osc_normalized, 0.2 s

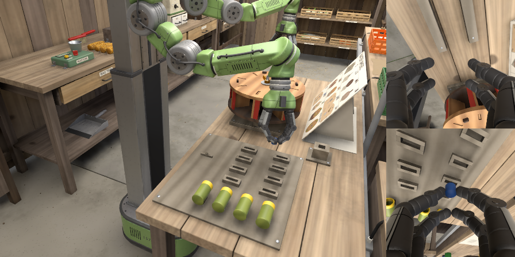R 537 -236 936, 15 -31 -94, 92 40 1, 13, tips 18 -14 147, 18 15 147, -18 9 144, -18 -7 144. L 399 443 1007, -4 -13 -99, 94 -34 0, 50, tips 18 33 147, 18 -33 147, -18 -33 146, -18 33 147. Base. Camera 632 -1011 1414, -37 77 -52, 90 44 1

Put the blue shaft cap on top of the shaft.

[-0.066, 0.265, 0.105, -0.008, 0.007, 0.169, 1.00, 0.000, 0.000, 0.000, 0.000, 0.000, 0.000, 0.000, 0.000, 0.000, 0.000, 0.000, 0.000, 0.000, 0.000, 0.000, 0.000, 0.000, 0.000, 0.20, 0.000, 0.000, 0.000, 0.000, 0.000, 0.000, 0.000, 0.000, 0.000, 0.000, 0.000, 0.000, 0.000, 0.000, 0.000]
